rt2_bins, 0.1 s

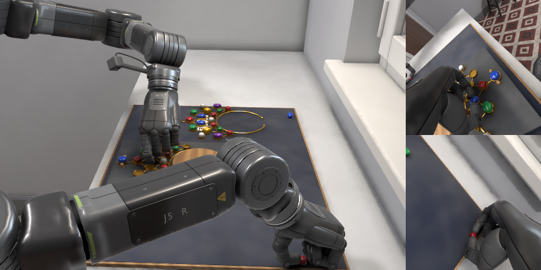R 690 -214 6, 0 0 -100, 94 34 0, 1, tips 18 35 106, 18 58 107, 7 44 70, -10 41 62, -21 39 56. L 430 54 19, 0 1 -100, 3 100 1, 5, tips 18 -33 106, 18 -60 108, 7 -45 62, -10 -42 56, -22 -41 51. Base. Camera 556 -702 491, -3 88 -48, 100 4 1

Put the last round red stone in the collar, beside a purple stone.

0 129 128 131 128 128 128 254 128 129 128 128 127 128 128 128 127 128 128 127 128 128 128 127 127 131 128 128 128 239 128 127 129 128 127 128 128 128 128 128 128 129 128 128 128 128 128 128
